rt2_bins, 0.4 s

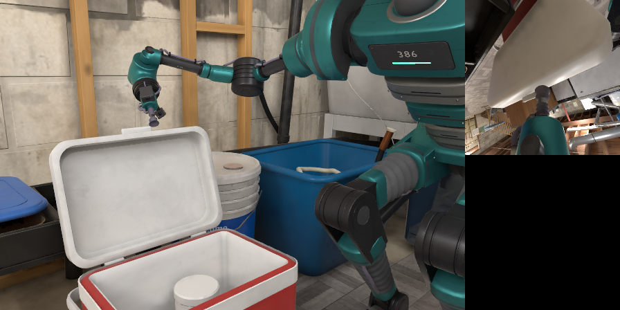R 432 -492 542, 22 72 -66, -88 44 19, 40. Camera 856 332 675, -62 -76 -23, -78 63 0

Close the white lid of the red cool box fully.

0 123 109 104 162 129 130 0
